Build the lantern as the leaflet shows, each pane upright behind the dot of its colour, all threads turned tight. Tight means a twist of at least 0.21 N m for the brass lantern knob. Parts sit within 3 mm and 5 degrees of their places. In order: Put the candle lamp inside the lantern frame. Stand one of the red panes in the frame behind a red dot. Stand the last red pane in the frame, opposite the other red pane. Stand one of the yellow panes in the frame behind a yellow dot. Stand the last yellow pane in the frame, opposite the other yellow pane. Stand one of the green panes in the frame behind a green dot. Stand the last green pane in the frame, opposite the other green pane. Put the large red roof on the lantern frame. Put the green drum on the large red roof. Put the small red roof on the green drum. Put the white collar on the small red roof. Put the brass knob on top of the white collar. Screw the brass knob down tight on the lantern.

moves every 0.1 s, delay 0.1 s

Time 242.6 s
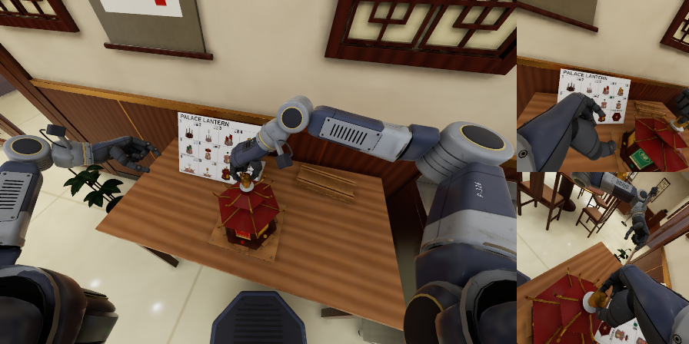C551 R492606332499600501400499501015t510526624i516568625m506545569r490541562l478540556e591558308 L419602346578561488485500401033t515486624i515420625m506457574r490460566l479461559e382593252

hold
hold
Rt500499500
hold
R501500499
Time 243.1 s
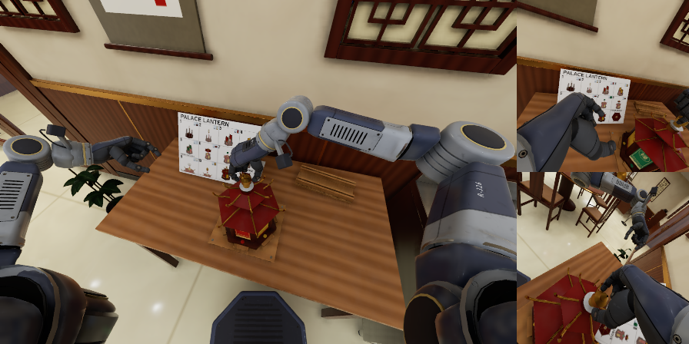C551 R492605332500600501400500501022t515522625i515573625m506545569r490541562l478540556e591558308 L419602346578561488485500401033t515486624i515420625m506457574r490460566l479461559e382594252

Rm500499504r500500502l500500501
Rr500499503l500500502
Rt500503499m500499504r500500503l501499503
Rt500506499i500496500r500500502
Rt500505500
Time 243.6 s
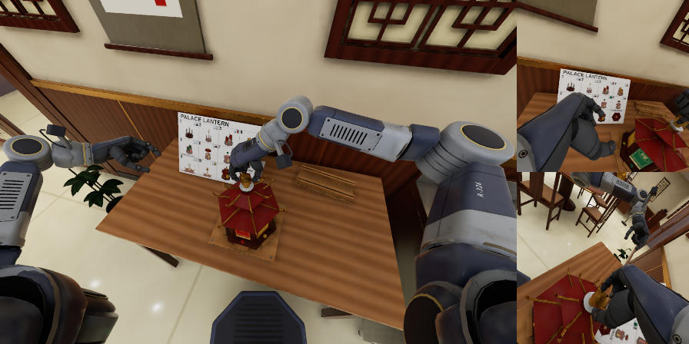C551 R492606332500600501400500501020t515523624i515573625m506544574r490540565l478540559e591558308 L419602346578561488485500401033t515486624i515420625m506457574r490460566l479461559e382594253

Rt500499500i500496500
Rt500498500i500496500
hold
Rt500503500i500498500
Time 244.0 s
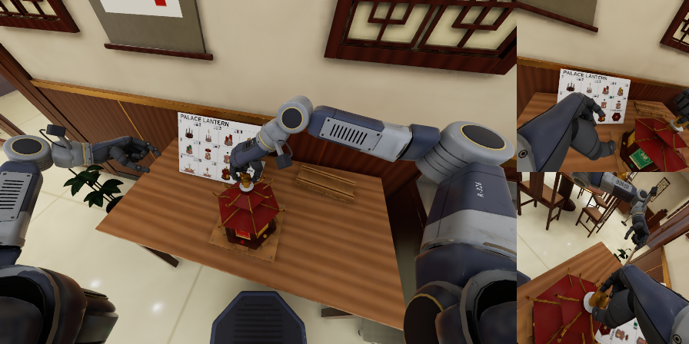C551 R492606332500600501400500501018t515523624i515569625m506544574r490540566l479539559e591558308 L419602346578561488485500401033t515486624i515420625m506457574r490460566l479461559e382593253

Rt502518496i502485496m500500498r500500498l500500499
Rt503530490i504473490m500500497r500500497l500500497
Rt503535486i505467485m500500497r500500497
Rm500500497r500500497l501501498
